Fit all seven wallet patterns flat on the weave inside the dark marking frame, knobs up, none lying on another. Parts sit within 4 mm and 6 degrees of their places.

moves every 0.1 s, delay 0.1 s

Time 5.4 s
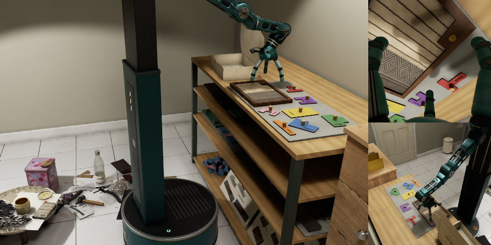C525 R603651702500600500592500539148t500416653i573542653m427542653e562568688

hold
R509498503502500495500t500506500i495497500m505497500
R522495507504501488500t500512500i490494500m510494500
R528493508505506483500t500511500i490494500m510494500
R527492506506512481500t500508500i491495500m509495500
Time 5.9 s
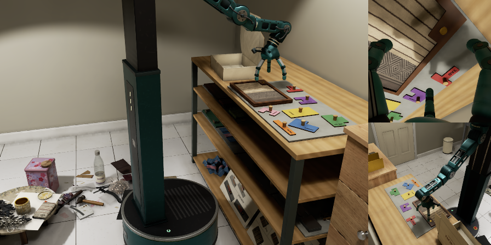C525 R611649704515599504592485535130t500427653i563537653m437537653e558573687

R519492500506521480500t500506500i491495500m509495500
R511491494507531480500t500505500i491495500m509495500
R496492487509539485500t500506500i491495500m509495500
R481494481510543492500t500507500i491495500m509495500
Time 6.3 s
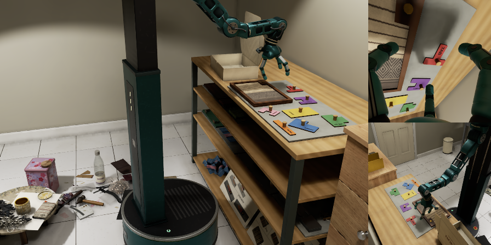C525 R616645702542591501591458492108t500434653i553530653m447530653e545587680

R467498478510544499500t500508500i490494500m510494500
R457501478510545504500t500508500i490494500m510494500
R454503480511545508500t500508500i490494500m510494500
R455505486513544509500t500508500i490494500m510494500
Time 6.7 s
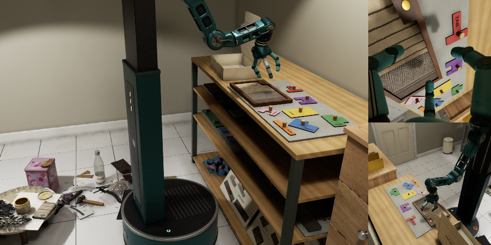C525 R599645693534593488566467432083t500445653i541524653m459524653e528598672

R457507492514543510500t500508500i489494500m511494500
R458509496515541512500t500510500i489494500m511494500
R461509499513535513500t500512500i490494500m510494500
R465508501510527514500t500512500i495497500m505497500
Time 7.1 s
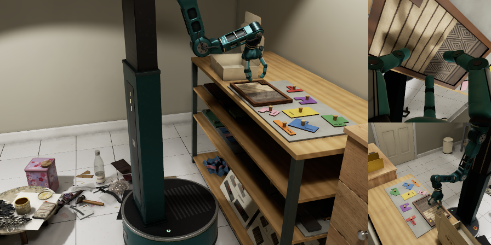C525 R581648691512599494518492402056t500457653i528516653m472516653e514604667

R474506501507518511500t500513499i496498499m504498499
R485504501504510507500t500503499i495497498m505497498
R493502500502504503500t500509497i486492495m514492495
Rt500505500i500500501m500500501
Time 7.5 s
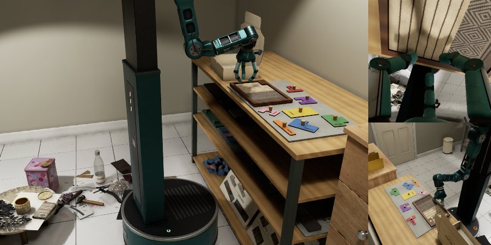C525 R573650691500600500501500400037t500468652i520512651m480512651e509605666

R500500500t500503501i504502502m496502502
Rt500499501i504502501m496502501
Rt500500501i503502500m497502500
Rt500501500 B500500498
